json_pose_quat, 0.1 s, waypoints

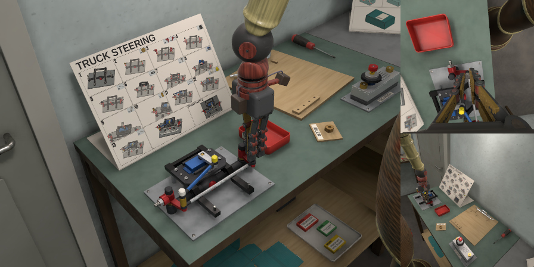R 398 280 972, -1 0 -100, -100 4 1, 12. Base. Camera -200 773 1621, 68 -40 -61, -55 -83 -7
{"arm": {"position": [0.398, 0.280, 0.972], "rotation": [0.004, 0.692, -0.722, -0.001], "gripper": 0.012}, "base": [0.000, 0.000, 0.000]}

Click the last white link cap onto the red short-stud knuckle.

{"arm": {"position": [0.398, 0.280, 0.966], "gripper": 0.000}, "base": [0.001, 0.000, 0.000]}
